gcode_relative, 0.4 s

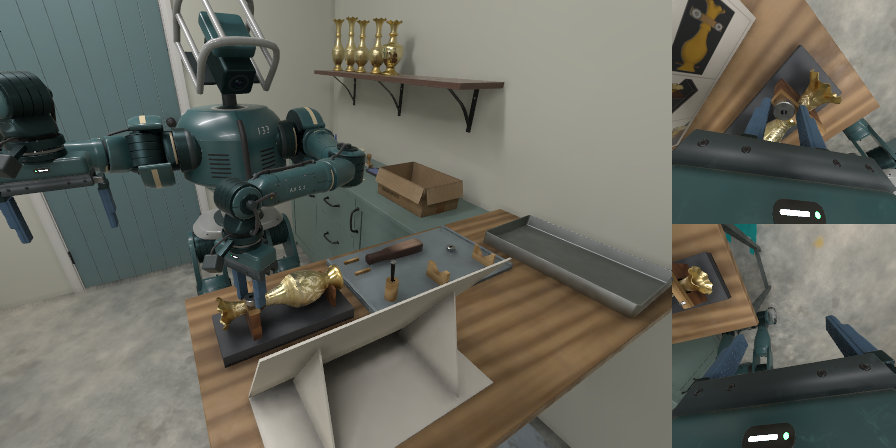R 349 -350 1117, 0 0 -100, 0 -100 0, 110. L 478 -92 962, 0 0 -100, -86 -51 0, 37. Base. Camera 978 -179 1379, -78 42 -46, 47 88 2

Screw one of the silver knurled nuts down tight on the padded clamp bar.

T2 G91 G1 X0.7 Y0.1 Z-0.2 A0.4 B0.2 C46.3 S36.9
